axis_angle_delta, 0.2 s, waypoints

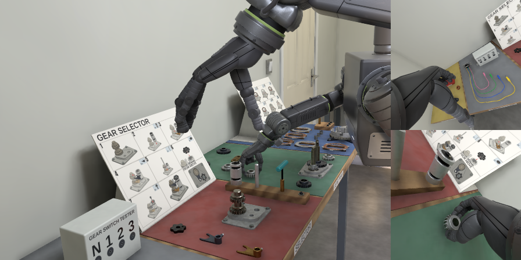R 407 -354 20, 0 0 -100, 98 19 0, 31, tips 13 18 104, 20 62 105, 5 62 105, -8 35 47, -18 35 43. L 348 449 396, 0 0 -100, -100 0 0, 81, tips 13 10 103, 18 -89 104, 3 -90 105, -11 -90 102, -24 -88 86. Base. Camera 249 941 514, 26 -93 -24, -97 -25 -6

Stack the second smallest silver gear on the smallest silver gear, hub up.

right position: -3.9 -1.1 3.1; rotation: 0.00 0.04 1.00 2.0; gripper: 1.7; thumb: 0.2 1.7 -0.4; index: -0.1 -0.9 -0.2; middle: 0.0 -0.8 -0.2; ring: 0.0 0.0 0.0; little: 0.1 -0.1 0.1
left position: 0.0 0.0 0.0; rotation: -0.23 -0.97 -0.04 0.1
base: 0.0 0.0 0.0
